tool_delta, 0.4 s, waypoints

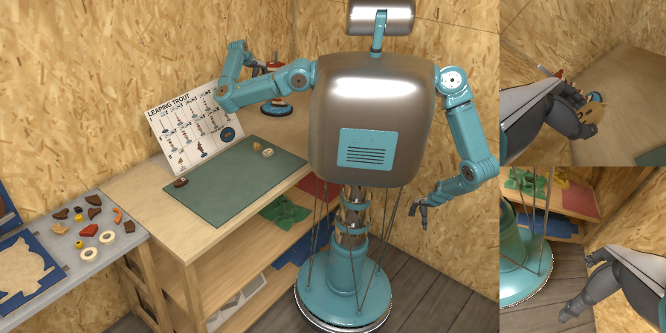R 669 1313 1286, -9 96 -26, -14 25 96, 96, tips 15 -12 123, 21 106 124, 4 106 125. L 8 852 1743, 5 100 -5, -63 -1 -77, 39, tips 15 -18 124, 21 -72 125, 4 -73 125. Base. Camera 1950, -3 61 79, 100 5 0

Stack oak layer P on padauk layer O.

Rt500500500 L459387387503500470485t500493499i500506499m500502499 B500500500
